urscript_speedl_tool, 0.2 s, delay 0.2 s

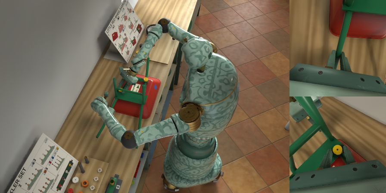R -143 1435 1116, -51 76 -40, -62 0 79, 36. L -217 1494 968, 15 94 31, 90 0 -43, 15. Base. Camera 2391, 0 80 59, 100 0 0

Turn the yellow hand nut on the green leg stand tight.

speedl(in_tool([0.003, 0.007, 0.000, 0.65, 0.01, -0.78]), a=5) # right
rq_move(178) # right
speedl(in_tool([0.000, 0.000, 0.000, 0.00, 0.00, 0.00]), a=5) # left
rq_move(254) # left
set_base([0.000, 0.000, 0.00])
